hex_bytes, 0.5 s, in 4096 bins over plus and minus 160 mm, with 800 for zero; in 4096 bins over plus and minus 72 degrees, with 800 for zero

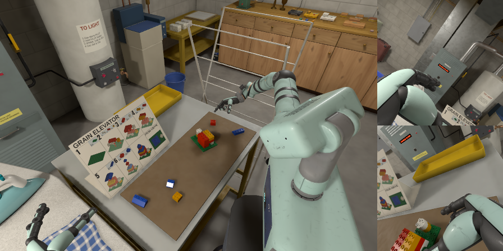R 172 751 933, -51 33 -80, -71 37 60, 55, tips 13 -7 104, 13 85 105, 5 37 62. L -239 397 194, 7 13 99, 100 -3 -7, 81, tips 13 10 103, 18 -89 104, 3 -89 105. Base. Camera 893, -1 68 74, 100 1 0

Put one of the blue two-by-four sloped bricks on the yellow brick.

6FD71C8755A69D99065338008008008008008008008008007F97F37F8800800800000800800800800800800800800800800800800
